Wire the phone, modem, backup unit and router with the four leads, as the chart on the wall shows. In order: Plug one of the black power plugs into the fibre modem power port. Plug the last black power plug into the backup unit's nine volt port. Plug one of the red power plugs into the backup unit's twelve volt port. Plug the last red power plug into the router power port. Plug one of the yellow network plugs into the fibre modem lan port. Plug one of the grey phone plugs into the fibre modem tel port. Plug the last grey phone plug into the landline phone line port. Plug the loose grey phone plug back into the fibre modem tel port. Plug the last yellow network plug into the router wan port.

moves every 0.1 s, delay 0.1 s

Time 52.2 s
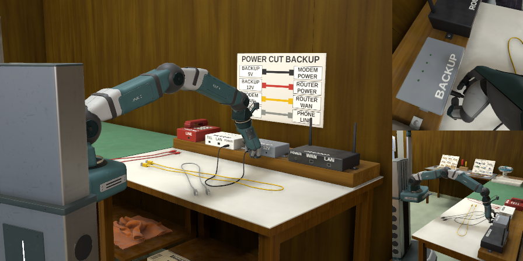C510 R553601683495569572544567440011t517528606i518564607m506544573e478522602

R494469472t501506498i501495498m501500500
R483465469500499499500t500500501i499502501m500500501
R465471478499489496500t500499501i500502501
R448481489497478493500
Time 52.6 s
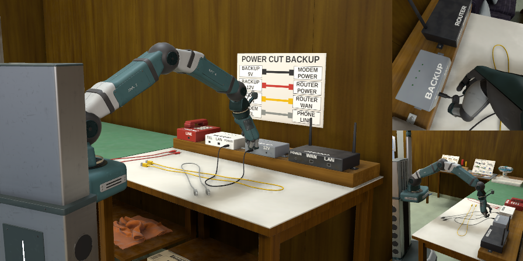C510 R546588672494569572549565442008t517531606i518563608m506543574e471502594

R439489498496471492500t500499500i500501500
R437493502496469491500
R438495505496468490500
R439496507496468490500
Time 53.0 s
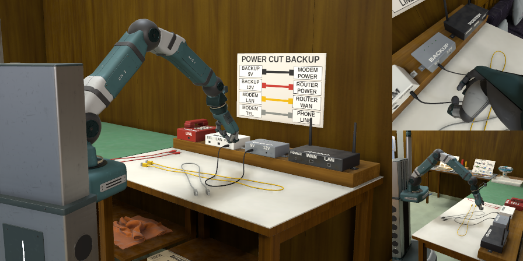C510 R520585672475574562577554466009t517530606i518564608m506543574e458488589

R439497508496468490500
R440497508497469490500
R441498509497469489500
R441498509497469489500
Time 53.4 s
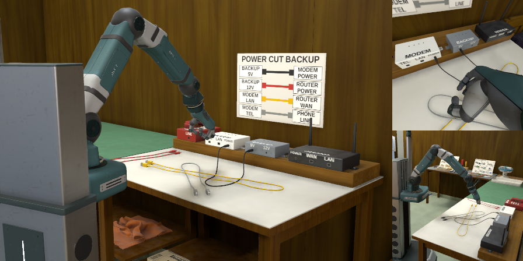C510 R496584674463582544592540504009t517530606i518564608m506543574e447481586

R441499509497469489500
R441498510498469489500
R441498510499469489500
R441499510499469488500
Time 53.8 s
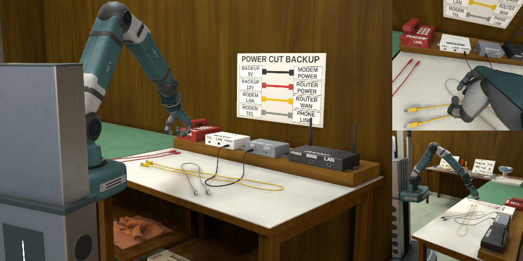C510 R472584676462589524587525543009t517530606i518564608m506543574e438478584

R442499509499469488500
R442499509499470488500
R442499509500470488500
R441499509501469488500
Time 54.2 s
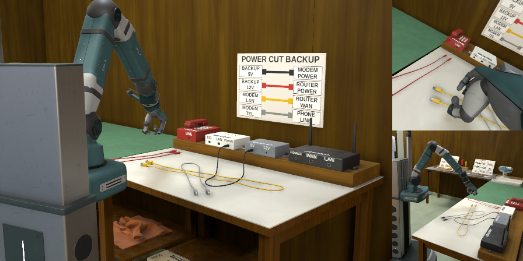C510 R450584679472596508563512577009t517530606i518564608m506543574e431476583

R441499508501469488500
R441499508502470488500
R441499508503470488500
R441500507503470487500
